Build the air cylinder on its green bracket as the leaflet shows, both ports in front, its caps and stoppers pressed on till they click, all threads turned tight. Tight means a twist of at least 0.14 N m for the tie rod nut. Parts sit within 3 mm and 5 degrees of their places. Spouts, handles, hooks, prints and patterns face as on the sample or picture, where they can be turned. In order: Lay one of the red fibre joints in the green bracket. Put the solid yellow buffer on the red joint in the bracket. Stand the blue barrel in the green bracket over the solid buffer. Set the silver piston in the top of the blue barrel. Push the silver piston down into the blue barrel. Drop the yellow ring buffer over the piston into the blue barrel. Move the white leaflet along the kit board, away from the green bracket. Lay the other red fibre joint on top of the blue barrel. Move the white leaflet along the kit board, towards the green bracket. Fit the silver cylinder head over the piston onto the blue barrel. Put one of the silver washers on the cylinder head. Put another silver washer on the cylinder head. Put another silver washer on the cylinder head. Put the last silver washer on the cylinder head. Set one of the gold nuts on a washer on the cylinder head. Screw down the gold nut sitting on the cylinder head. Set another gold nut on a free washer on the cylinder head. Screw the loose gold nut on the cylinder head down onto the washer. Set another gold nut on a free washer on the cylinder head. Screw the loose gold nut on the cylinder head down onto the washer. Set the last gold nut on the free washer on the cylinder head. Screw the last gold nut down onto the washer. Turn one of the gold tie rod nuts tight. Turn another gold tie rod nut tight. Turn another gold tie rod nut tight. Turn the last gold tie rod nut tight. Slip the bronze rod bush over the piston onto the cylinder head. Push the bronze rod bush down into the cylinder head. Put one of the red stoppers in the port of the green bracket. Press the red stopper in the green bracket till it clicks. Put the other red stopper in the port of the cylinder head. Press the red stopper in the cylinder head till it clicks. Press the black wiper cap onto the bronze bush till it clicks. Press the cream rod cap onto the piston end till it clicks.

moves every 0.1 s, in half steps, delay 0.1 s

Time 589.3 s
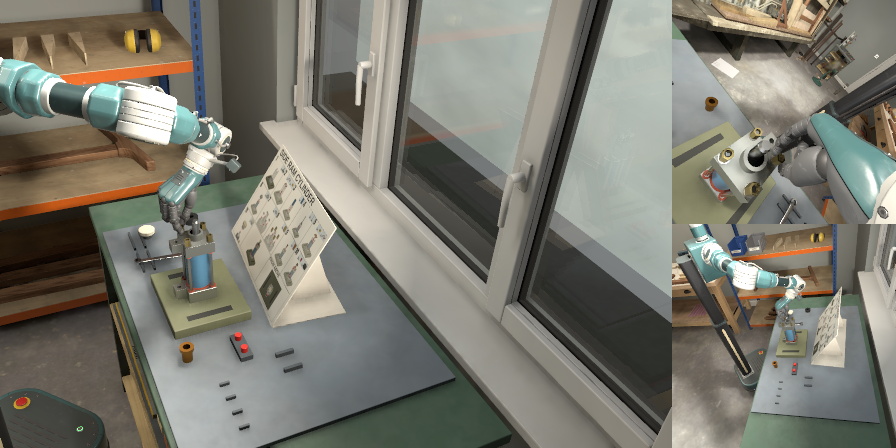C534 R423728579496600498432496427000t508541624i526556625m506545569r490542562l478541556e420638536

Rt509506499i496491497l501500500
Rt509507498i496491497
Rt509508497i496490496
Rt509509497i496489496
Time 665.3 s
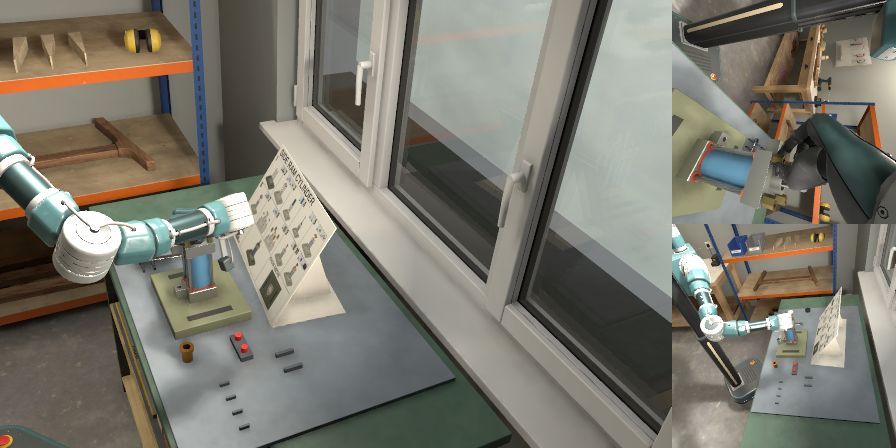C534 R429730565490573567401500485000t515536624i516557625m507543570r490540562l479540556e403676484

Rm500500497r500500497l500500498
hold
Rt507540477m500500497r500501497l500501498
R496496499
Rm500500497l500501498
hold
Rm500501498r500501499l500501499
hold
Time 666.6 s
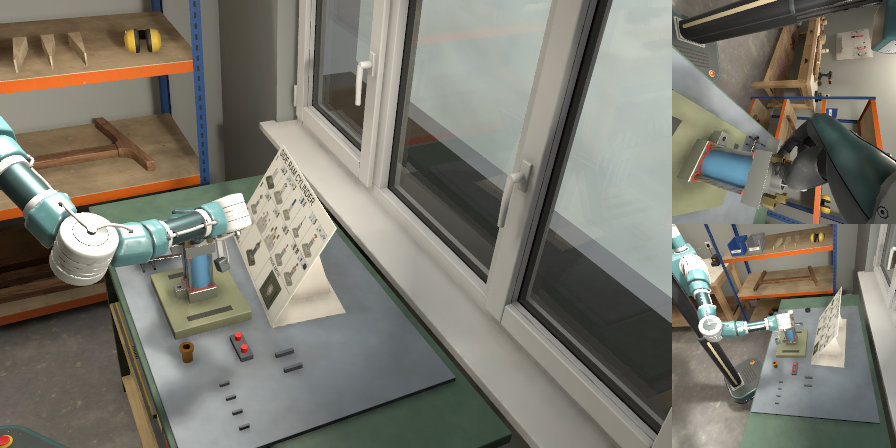C534 R429729565496573568400500495000t515536624i516557625m507545563r490542556l478542551e399677480

R494496500500528500500
R494496500500528500500
R492494501500528500500
R494494500501526497500e472506476
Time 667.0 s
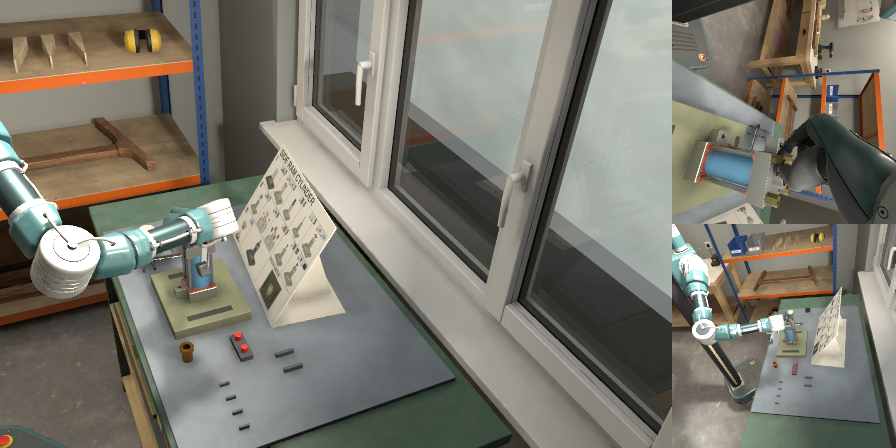C534 R429730565509573567401499514000t514536624i517557625m507545563r489542556l478542551e393679474

R494494500501518497500
Rt509542476i508462476r500501500
hold
hold
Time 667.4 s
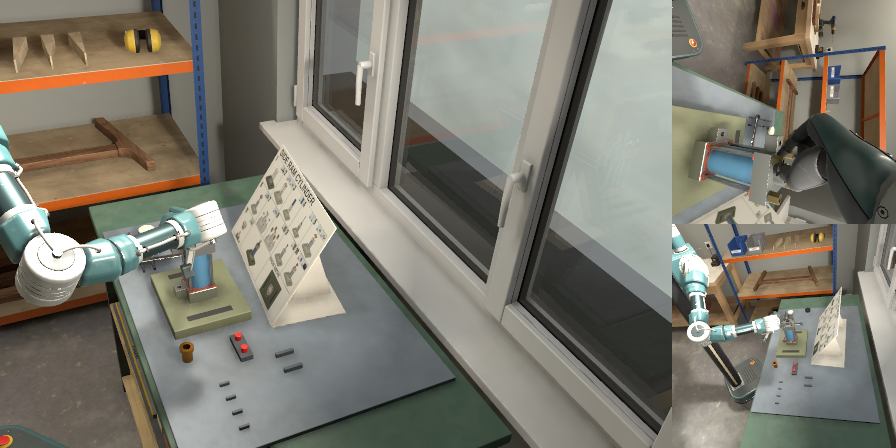C534 R429730565516573566403500524000t514535624i517556625m507545563r490543556l478542551e390680472

R496496501500510500500
R494496502500522500500
R492494503502526499500
R492494503501526497500
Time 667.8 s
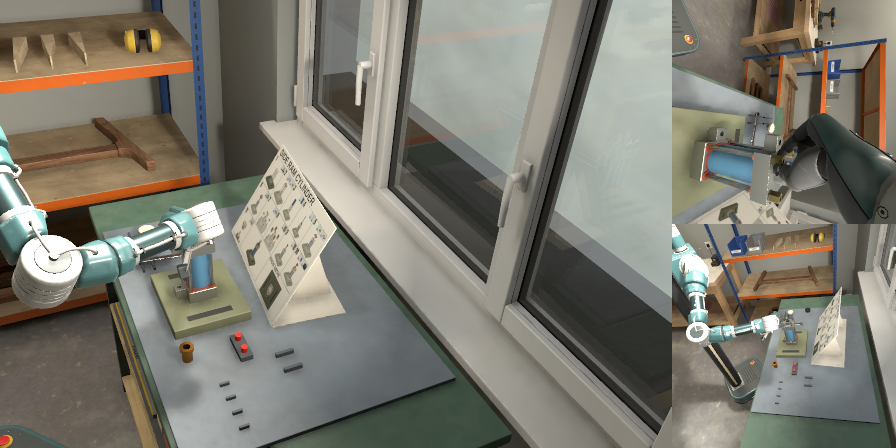C534 R429730565522573564406500533000t514535624i517556625m507545563r490543556l478542551e387681470

R494494502499516498500
R496494501500508500500
hold
hold
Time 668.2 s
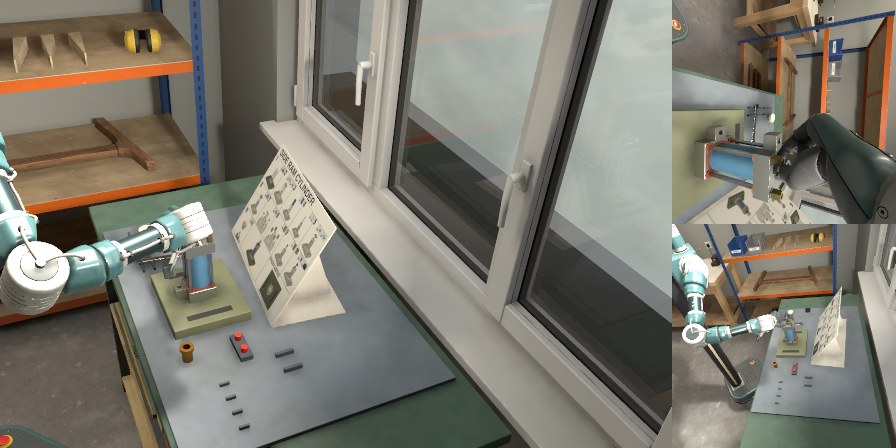C534 R429730565528573562409499542000t514535624i517556625m507545563r490543556l478542551e384682469

R496494501501508497500
R494494502501518497500
R494494502499522498500e482498485
R494494502500520500500
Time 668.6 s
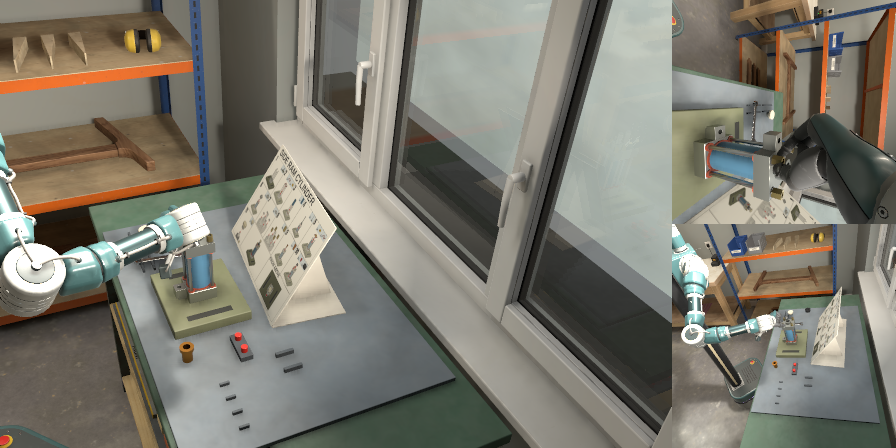C534 R429730565533573560413500548000t514535624i517556625m507545563r490543556l478542551e382682467

R494494502500512500500
Rt510543475i508464477
hold
hold
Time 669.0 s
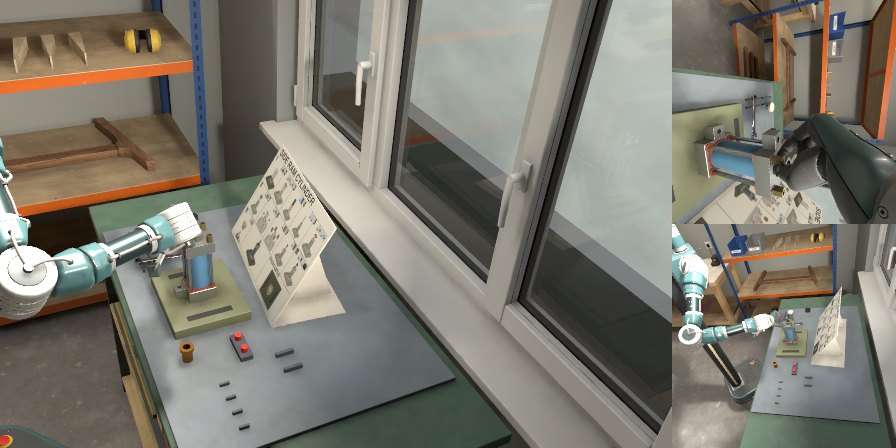C534 R429730566537573557416500554000t514535624i517556625m507545563r490543556l478542551e381682466

R496496501501508497500
R494496502501516497500
R494494502500518500500
R494494502500516500500
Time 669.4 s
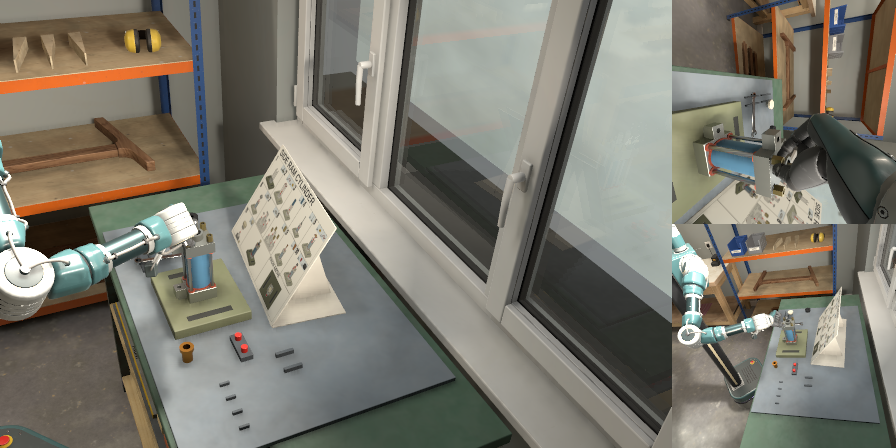C534 R429730566541573555420500560001t514535624i517556625m507545563r490543556l478542551e378682465

hold
hold
hold
R496496501499510498500
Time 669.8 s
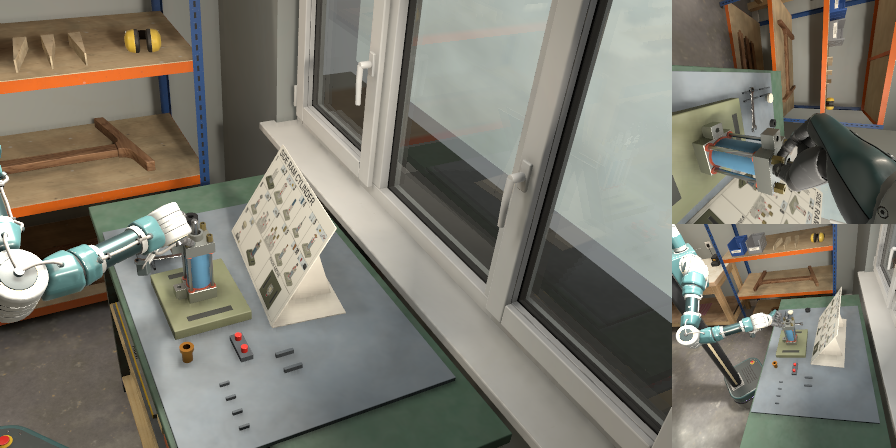C534 R429730566543573553423500564001t514535624i517556625m507545563r490543556l478542551e377683464

R494494502500516500500e493494492
R494494502500514500500
hold
R493496498t509543474i508465478
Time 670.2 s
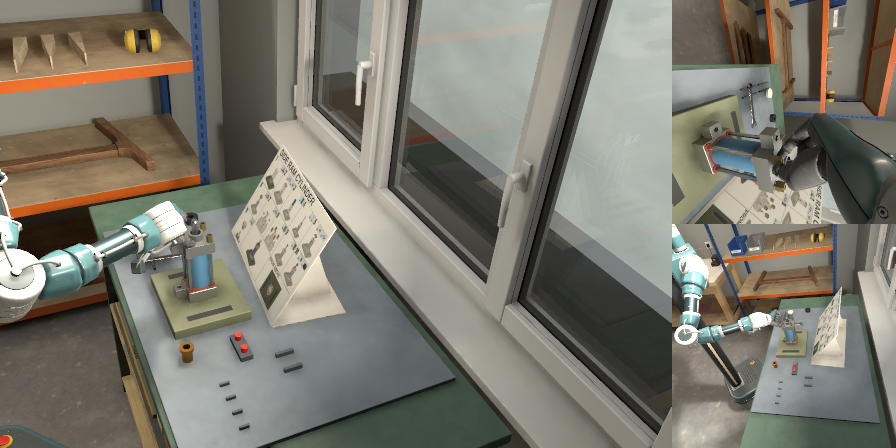C534 R430729567548572550428500570000t516537624i516554624m507545563r490543556l478542551e377682463

Rt505538477i508466477
Rt508530482i507468478
R499498498500500500500 B500500500
Rt511524485
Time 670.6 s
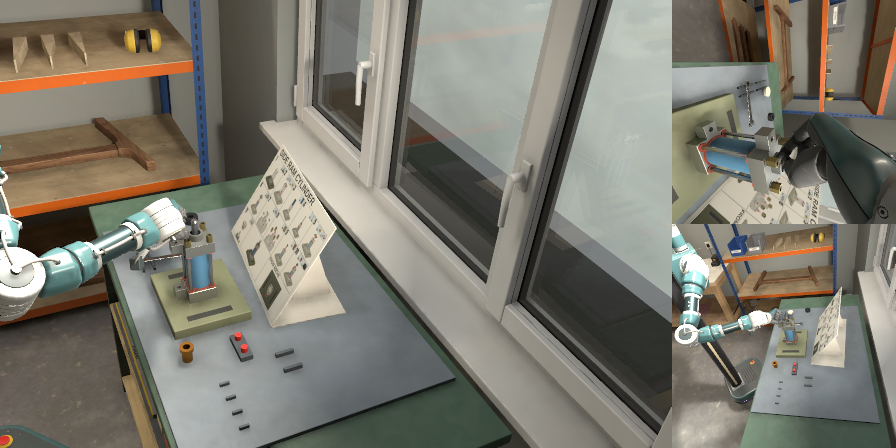C534 R428728568547572550428499569000t509554617i518548622m507545563r490543556l478542551e377682464

hold
Ri505478484
Rt510520488
R500508489t510519489i505479485
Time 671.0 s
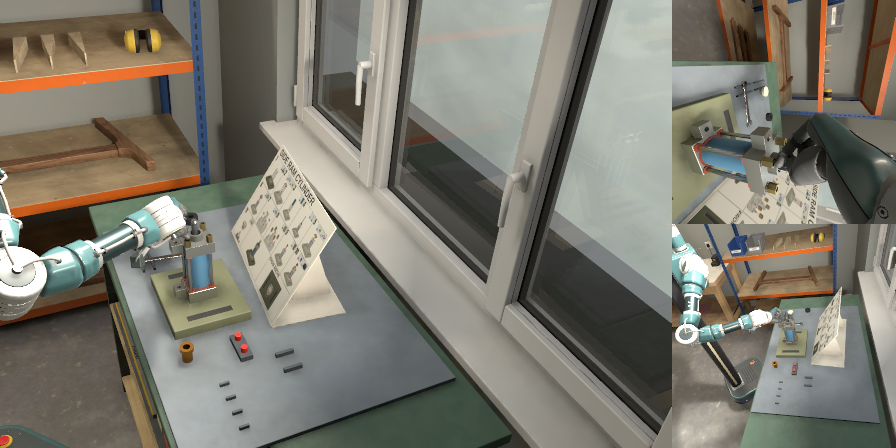C534 R428727568547572551428499569000t509556616i519541619m507545563r490543556l478542551e377682464

R499510485t508506497i502491494m500500502r500499502l500500501
R496512482t506485506i499511502m500498507r500498507l501498505
R497512484496500501500t505473509i497523504m500498507r500498508l501498507
R495512487t505474508i498522504m500499505l500499504
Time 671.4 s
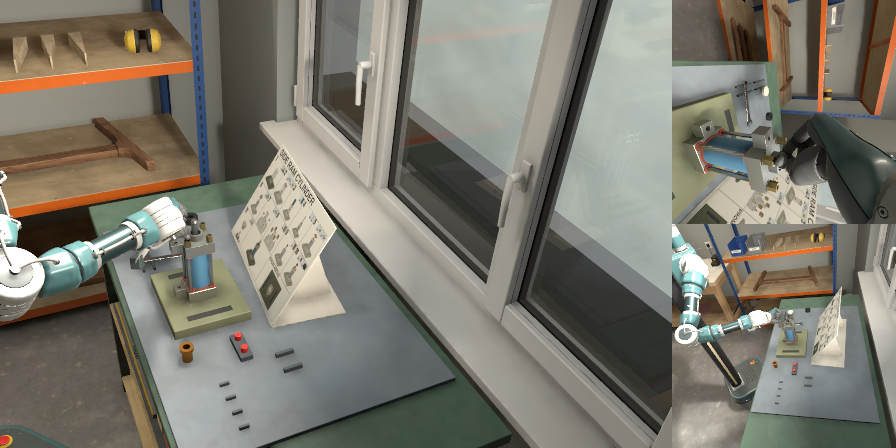C534 R429727567548572551428499569000t508553617i518546620m507544566r490541561l478540554e376682463

Ri498522505m500500502r500499503l500500502
Ri499516504m500500502r500500502l500500502
Rt501498500i500503501l501499502
Ri500497500m500500504r500500501
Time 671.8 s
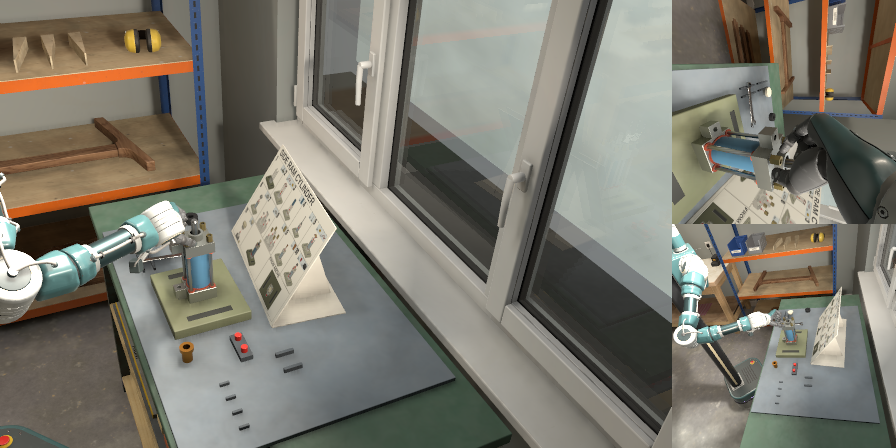C534 R429729565547573550428499569014t513528625i516570625m507544571r490540565l478540559e376682463

R498498501
R498494501
R498490501t501501499i499498500
R498486501
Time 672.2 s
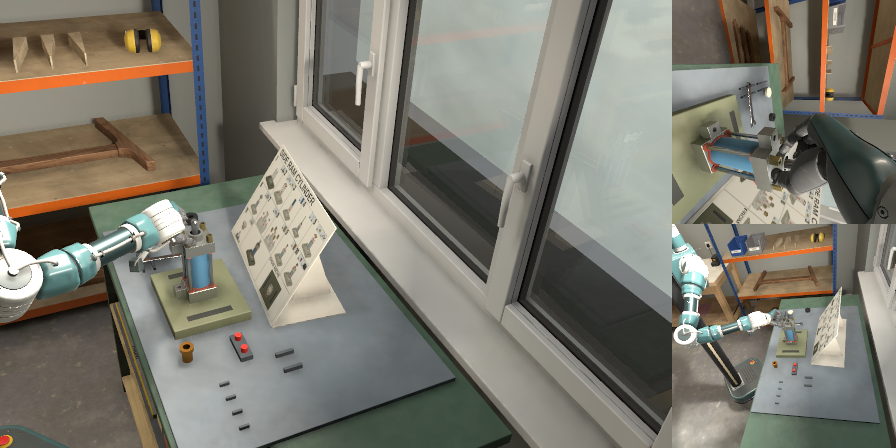C534 R428728566547573549428499569012t514528625i516566625m507544574r490540566l479539559e376681463

R498484501t501500500
R496482501
R496480501
R498482501
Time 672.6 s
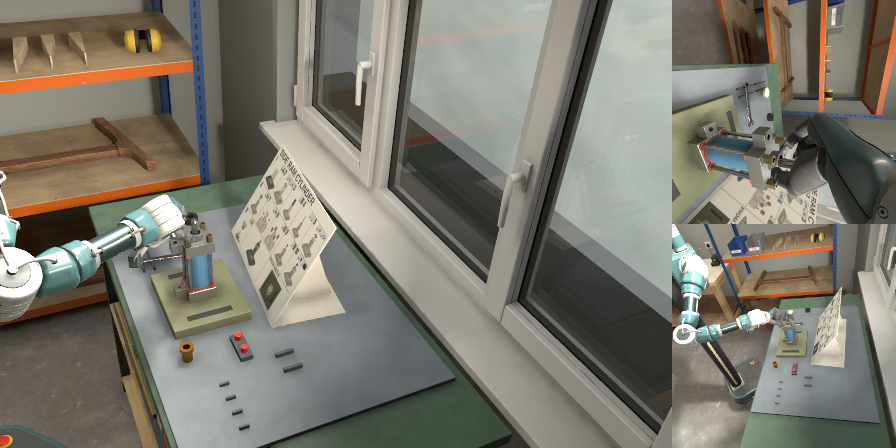C534 R428725566547573549428499569011t515528624i515565625m507544574r490540566l479539559e376680462

R498490501
R499496503
hold
hold
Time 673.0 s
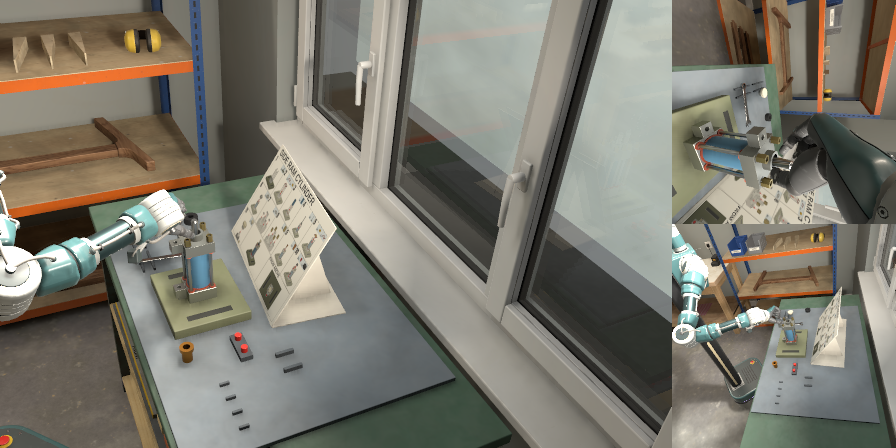C534 R428723566547573549428499569011t515528625i515565625m507544574r490540566l479539559e377680462

hold
hold
R499500503
R501502502
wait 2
R499490503
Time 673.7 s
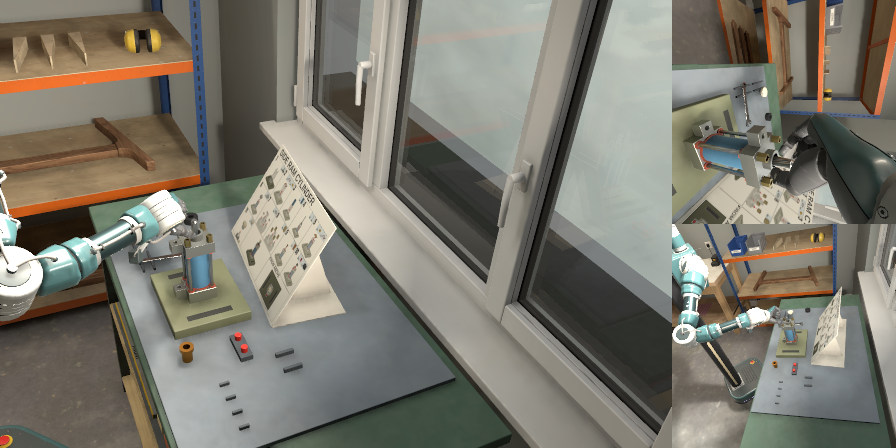C534 R429723566547573550428500569011t515528625i515565625m507544574r490540566l479539559e377680462

R499482503
R498480501
R496484501e496504501
R496490501e494508502
